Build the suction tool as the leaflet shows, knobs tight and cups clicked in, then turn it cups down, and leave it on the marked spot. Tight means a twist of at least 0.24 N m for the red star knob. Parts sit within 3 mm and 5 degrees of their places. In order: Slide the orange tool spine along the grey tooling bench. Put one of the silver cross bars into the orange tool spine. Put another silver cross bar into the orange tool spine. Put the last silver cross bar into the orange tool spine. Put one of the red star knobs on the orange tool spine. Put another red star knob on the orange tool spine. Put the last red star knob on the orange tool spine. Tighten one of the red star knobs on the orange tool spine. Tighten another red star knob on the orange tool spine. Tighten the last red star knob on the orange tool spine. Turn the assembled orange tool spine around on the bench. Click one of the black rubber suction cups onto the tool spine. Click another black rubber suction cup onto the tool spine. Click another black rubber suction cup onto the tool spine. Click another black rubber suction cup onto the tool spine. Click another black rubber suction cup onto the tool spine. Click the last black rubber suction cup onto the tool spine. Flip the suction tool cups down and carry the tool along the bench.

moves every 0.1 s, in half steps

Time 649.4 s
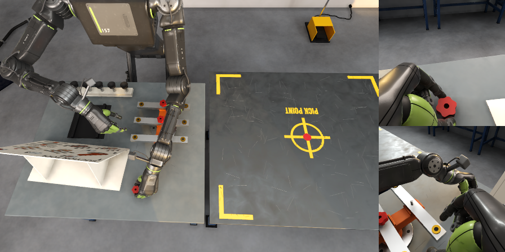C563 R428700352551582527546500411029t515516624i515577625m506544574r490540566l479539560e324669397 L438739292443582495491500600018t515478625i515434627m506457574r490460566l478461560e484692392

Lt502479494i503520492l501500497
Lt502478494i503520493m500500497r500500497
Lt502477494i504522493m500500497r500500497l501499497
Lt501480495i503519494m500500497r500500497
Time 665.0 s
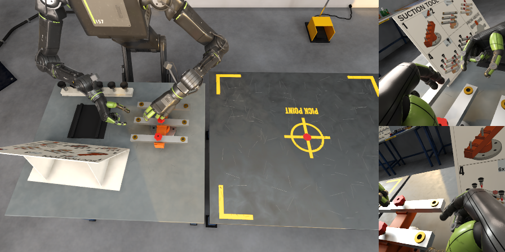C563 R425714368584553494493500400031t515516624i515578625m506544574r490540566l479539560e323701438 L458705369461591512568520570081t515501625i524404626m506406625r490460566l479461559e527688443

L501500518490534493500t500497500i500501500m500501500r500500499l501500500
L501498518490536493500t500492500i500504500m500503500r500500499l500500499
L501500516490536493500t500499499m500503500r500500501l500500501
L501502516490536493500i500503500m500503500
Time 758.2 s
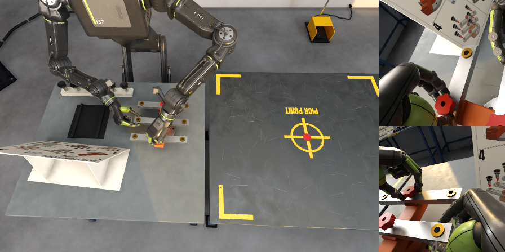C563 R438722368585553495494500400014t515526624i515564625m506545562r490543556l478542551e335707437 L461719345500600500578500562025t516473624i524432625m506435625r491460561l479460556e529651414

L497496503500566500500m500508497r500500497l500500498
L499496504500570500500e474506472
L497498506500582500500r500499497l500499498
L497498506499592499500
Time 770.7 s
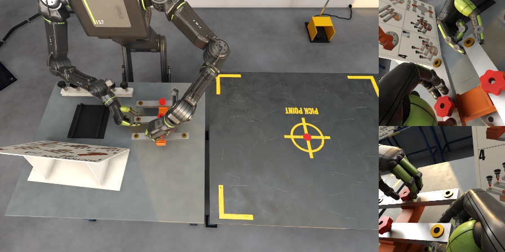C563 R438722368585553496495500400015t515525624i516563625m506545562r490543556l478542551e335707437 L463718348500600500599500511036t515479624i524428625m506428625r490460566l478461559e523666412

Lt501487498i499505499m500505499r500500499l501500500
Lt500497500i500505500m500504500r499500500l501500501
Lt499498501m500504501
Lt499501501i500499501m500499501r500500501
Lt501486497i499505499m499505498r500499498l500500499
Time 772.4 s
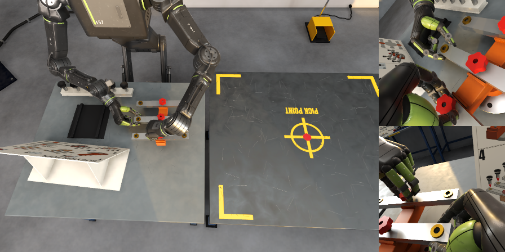C563 R438722368585553496495500400015t515525624i516563625m506545562r490543556l478542551e335707437 L462718347499600500591501459022t524471624i523433625m505436624r490459557l478459552e512665402

L499498510501514499500t491468486m501511495r500499499l500499499
Lt490468486
Lt489468486r500498499
L499498507500506500500
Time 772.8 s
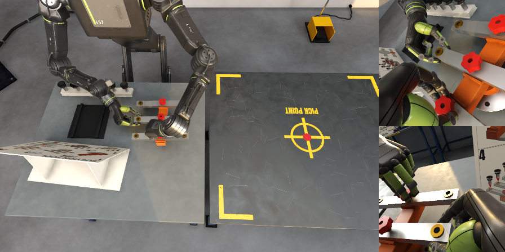C563 R438722368585553496495500400014t515525624i516563625m506545562r490543556l478542551e335707437 L463718348500600500589501454022t521471624i523435625m505434624r490458556l478458551e511665401

L497498503499530499500t491468486i498514495m501514494
L496498501499554499500
L494498500500544500500t490469486i498512496m500516493
hold
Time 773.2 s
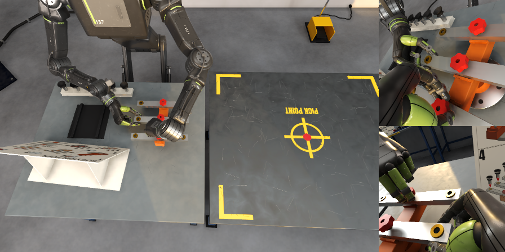C563 R438722368585553496495500400015t516525624i515563625m506545562r490543556l478542551e335707437 L463718348499600500574501432017t516469623i522442622m506432625r490457556l478458551e504663397

L496496501i500502500m499518493
hold
Lt498477491m500515494
Lt498491497i500501499m500506498
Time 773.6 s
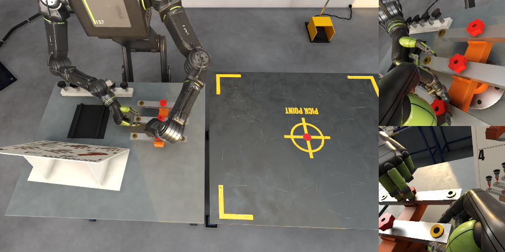C563 R438722368584553495495500400015t516524624i515563625m506545562r490543556l478542551e335707437 L463718348499600500573501431017t515469623i523443623m505431625r490457556l478458551e504663396

L494498503499498499500t500501500i500499500m500499500
L494498503499494499500t500503500i500497500m500497500
L497498503500492500500t499504500i500495501m500495500
Lt499512500i500485502m501489500r500502503l500500502
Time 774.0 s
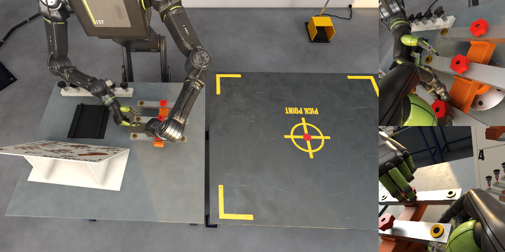C563 R438722368584553495494500400015t516524624i515563625m506545562r490543556l478542551e335707437 L463718348499600500575501434026t515474623i523439623m505427625r490457556l478458551e505664397

Lt499514500i501485502m501494500r500502506l500501504
Lt500510501i501488502r500501504l501503504
Lt500503501i501494501r500500503l501502505
L499496501r500500502l500500503
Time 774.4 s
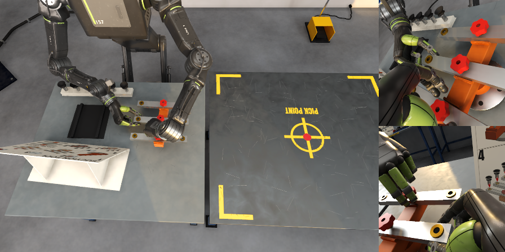C563 R438722368585553495495500400015t516524624i515563625m506545562r490543556l478542551e335707437 L463718348499600500575501434047t515485624i524424625m506422625r490459561l479461557e505664397

L499484501l500499503
L499468501500500497500i500499500r500500502l500500502
L500456503r500500502
L500452503499496499500r500500502
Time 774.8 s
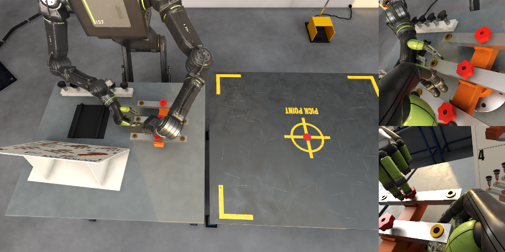C563 R438722368585553495495500400015t516524624i515563625m506545562r490543556l478542551e335707437 L462711348501600500576499435047t515484624i524423625m506422625r490459564l478461559e506662397

L500466500500468500500r500500502e533488518
L500486500500434500500l501500501
L501498501501418501500
L501498501500416503500
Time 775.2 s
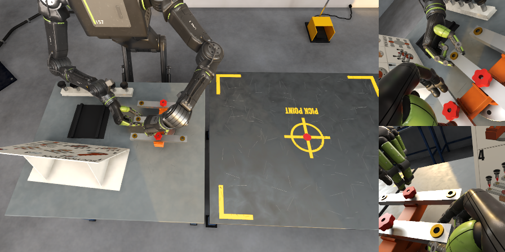C563 R438722368584553495495500400015t516524624i515563625m506545562r490543556l478542551e335707437 L463708348501600500597499477047t515484624i524423625m506422625r490459565l479461560e516661403

L501498501500416500500r500501501
Rt505537485i506471486 L500498503500418500500t500499500
L499498521499434501500m500501500e551490554
L500500545499452501500m501500500e551484556
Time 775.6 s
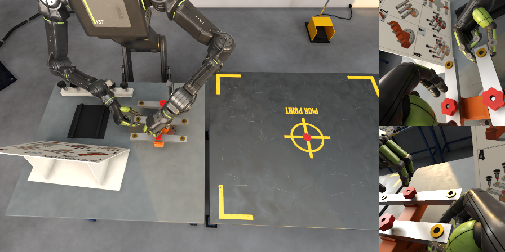C563 R438722368585553495495500400015t516524624i515563625m506545562r490543556l478542551e335707437 L463708351501600500595499530046t515484624i524423625m506423625r490460566l479461560e527661415

L502500558500460500500t501495500i500502500m500502500r500500499l500500499
L500500559500464500500t500499500i499500500m500499500
L499500558500464500500t500495500i500502500m500502500
L500500557501464501500t500501500i500501500m500501500
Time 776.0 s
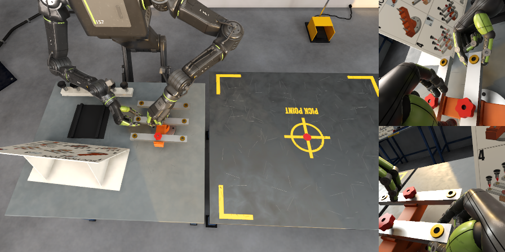C563 R438722368585553495495500400015t516524624i515563625m506545562r490543556l478542551e335707437 L463709364501600500583499556041t515480625i523424625m506424625r490460565l479461559e536658427

L500500537501478501500r500500501l500500501
L499498513500492500500
Li500499500
hold
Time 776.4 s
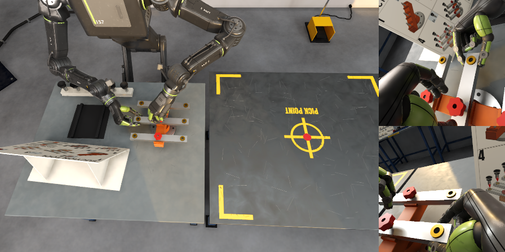C563 R438722368585553495495500400015t516524624i515563625m506545562r490543556l478542551e335707437 L464709366501600500579499561043t515482624i524424625m506424625r490460566l479461560e539656430

L499500501
L496512504
L494524506
L492532506
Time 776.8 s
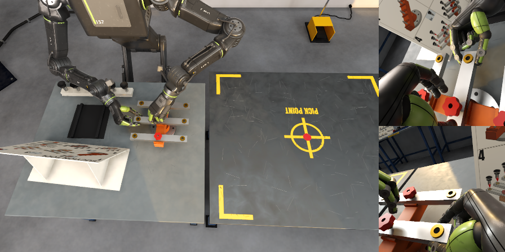C563 R438722368584553495495500400015t516524624i515563625m506545562r490543556l478542551e335707437 L463712367500600501579499561043t515482624i524424625m506424625r490460566l479461560e538658430

L492532506500496500500
L494520506500472500500
Rt505536485 L499506504500444500500
L500498503500430500500
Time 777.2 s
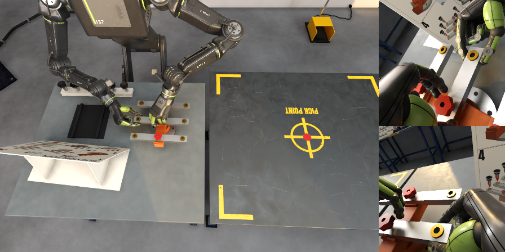C563 R438722368584553495495500400015t516524624i515563625m506545562r490543556l478542551e335707437 L462717368500600501559499581043t515482624i524424625m506424625r490460566l479461560e538660431

L497498503500426500500
L497496500500426500500
L497496500499424501500t500495500i500505500m500504500
L497498500499416499500
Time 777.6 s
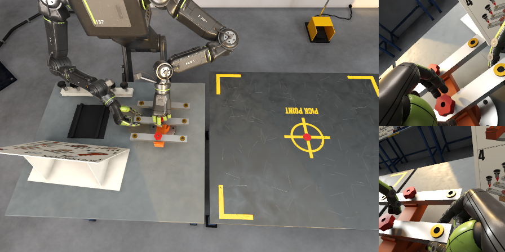C563 R438722368584553495495500400015t516525624i515563625m506545562r490543556l478542551e335707437 L462716368499600501506500600039t515480625i524426625m506426625r490460566l479461560e534668428

L497500503501408499500t500495500i500505500m500505500e440554449
L497498503501430499500t500495500i500505500m500504500
L497496503500464497500t500496500i500505500m500504500
Rt504536486 Lt500496500i500505500m500505500
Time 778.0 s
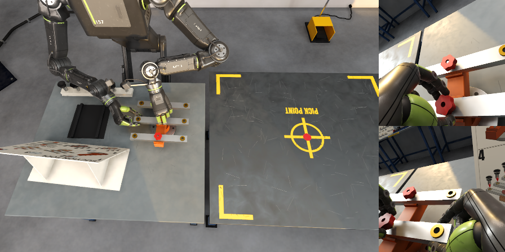C563 R438722368585553495495500400015t516524624i515563625m506545562r490543556l478542551e335707437 L462716367499600500464500593029t515475625i524431626m506430625r490460566l479461560e524676421

L500500503501508499500t500495500i500499500m500499500
L500500503500544500500t500497499i500502499m500501499
Rt504537485 L499500501500582500500t501490497i499506498m500505498r500499498l500500498
L501498501500600500500t501484495i499511497m500510497r500500497
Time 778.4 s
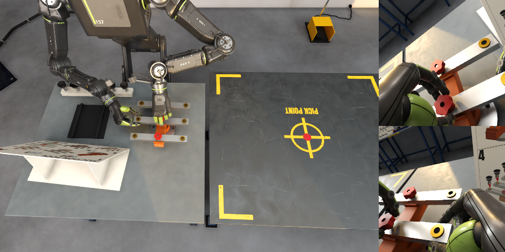C563 R438722368585553495494500400015t515525624i515563625m506545562r490543556l478542551e335707437 L462717368500600501505499600027t516473624i524431625m506431625r490460565l479461559e530671426

L499496501500604500500t501481494i498512497m500510497l501500497e551434539
L499496501500596500500r500500497e535432518
L499496501499584501500r500500497l501499497e521436501
L499496501499576501500t500482495e511448491
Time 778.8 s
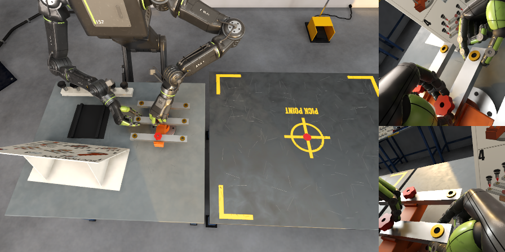C563 R438722368585553495494500400015t515525624i515563625m506545562r490543556l478542551e335707437 L462717368501600501567499575025t516472624i523432625m506432625r491460562l479460556e538657430

L499496501499572501500r500500497l500500498
L499496501500572500500l500500498
L497496500500574500500t501481494i499510498r499500497l500500498
L497496500500580500500t501484495i499509498m500508497l500499498
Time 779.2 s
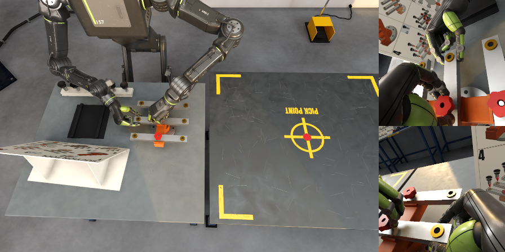C563 R438722368584553495494500400015t515525624i515563625m506545562r490543556l478542551e335707437 L463717368501600501596499529025t515473624i524433625m506432625r490460559l479460553e537654426

L496496501499584501500t501481494i499510498m499509497r500499498l500499498e470506453
L496496501500592500500
L494496503500600500500r500499499
L494496503500604500500r499499499l500499499
